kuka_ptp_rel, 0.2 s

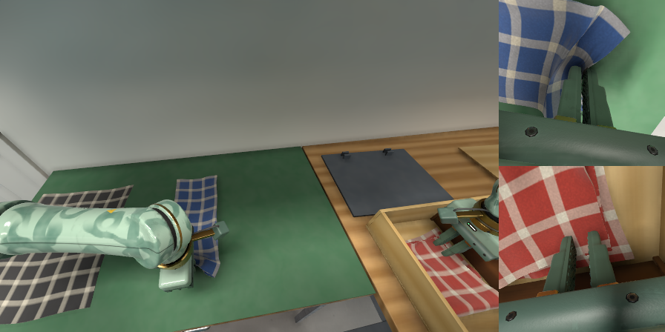R joints 96 109 -107 122 103 -84 -48, 282 -504 23, 0 -1 -100, 100 -4 0, 14. L joints 83 31 -96 131 98 -109 46, 345 92 20, 9 0 -100, -100 1 -9, 4. Torso joints 257. Base. Head -10 46. Camera 179 -14 492, 68 -12 -72, -17 -98 0

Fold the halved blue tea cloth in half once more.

R: PTP_REL {A1 0.00, A2 -0.36, A3 0.13, A4 -0.66, A5 0.26, A6 0.03, A7 -0.36}
R: GRIP(14.4)
L: PTP_REL {A1 1.93, A2 0.12, A3 0.82, A4 0.05, A5 2.53, A6 -0.24, A7 -0.23}
L: GRIP(6.2)
